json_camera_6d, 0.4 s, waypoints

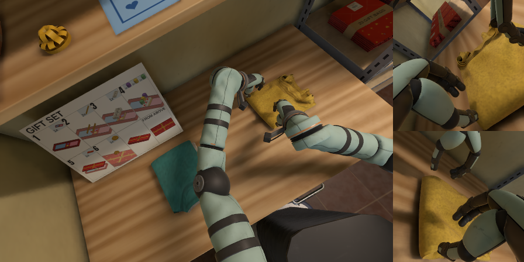R 278 -50 602, 18 22 96, 2 -98 22, 37, tips 13 15 104, 18 64 105, 4 65 105. L 213 -148 652, 29 26 92, -77 63 6, 32, tips 13 -17 104, 18 -61 105, 3 -62 105. Base. Camera 655, -17 -35 -92
{"right": {"position": [0.278, -0.050, 0.602], "rotation": [-0.984, 0.019, 0.178, 0.021, -0.975, 0.220], "gripper": 0.037, "thumb": [0.013, 0.015, 0.104], "index": [0.018, 0.064, 0.105], "middle": [0.004, 0.065, 0.105]}, "left": {"position": [0.213, -0.148, 0.652], "rotation": [0.568, 0.727, -0.385, -0.772, 0.633, 0.058], "gripper": 0.032, "thumb": [0.013, -0.017, 0.104], "index": [0.018, -0.061, 0.105], "middle": [0.003, -0.062, 0.105]}, "base": [0.000, 0.000, 0.000]}

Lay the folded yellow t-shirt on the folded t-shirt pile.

{"right": {"position": [0.272, -0.046, 0.612], "rotation": [-0.952, -0.179, 0.249, 0.225, -0.959, 0.171], "gripper": 0.037, "thumb": [0.013, 0.014, 0.104], "index": [0.018, 0.064, 0.105], "middle": [0.004, 0.065, 0.105]}, "left": {"position": [0.210, -0.143, 0.661], "rotation": [0.551, 0.739, -0.388, -0.783, 0.618, 0.065], "gripper": 0.032, "thumb": [0.013, -0.017, 0.105], "index": [0.018, -0.062, 0.105], "middle": [0.003, -0.062, 0.105]}, "base": [0.000, 0.000, 0.000]}
